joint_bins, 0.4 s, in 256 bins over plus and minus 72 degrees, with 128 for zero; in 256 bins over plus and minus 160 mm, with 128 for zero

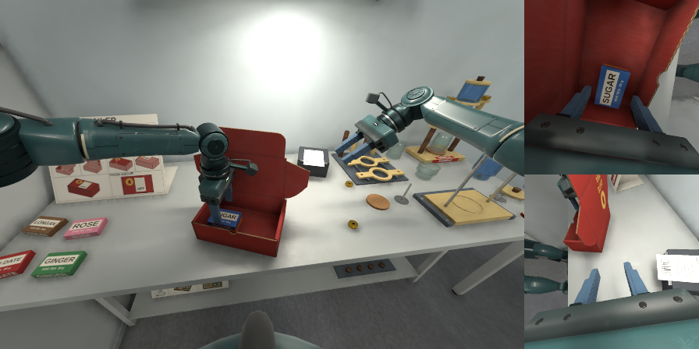R joints 93 42 -92 51 139 -87 -85, 584 -242 192, -4 74 -67, 100 5 0, 44. L joints 101 26 -109 91 100 -75 -42, 490 100 79, 1 0 -100, -97 24 -1, 71. Torso joints 291. Base. Camera 116 -2 474, 80 -1 -60, -2 -100 0

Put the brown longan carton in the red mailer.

128 128 128 128 128 128 128 101 140 145 124 138 131 126 162 194 127 128 128 128
